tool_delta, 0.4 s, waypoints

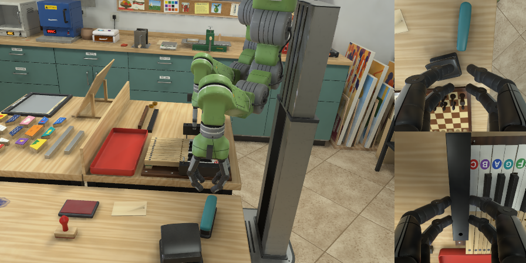R 39 570 1206, 1 100 0, -1 0 -100, 23, tips 18 -20 145, 18 20 146, -18 19 146, -18 -20 146. L 56 505 708, 0 100 0, 99 0 -12, 18, tips 19 17 147, 18 -17 146, -18 -17 146, -18 17 146. Base. Camera 677, 2 45 89, 100 -6 0

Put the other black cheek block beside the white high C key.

R501499510500499501485t500525488i500462479m500463480r500537480 L500500500500500500501t500500500i500499500m500500500r500501500 B500500500
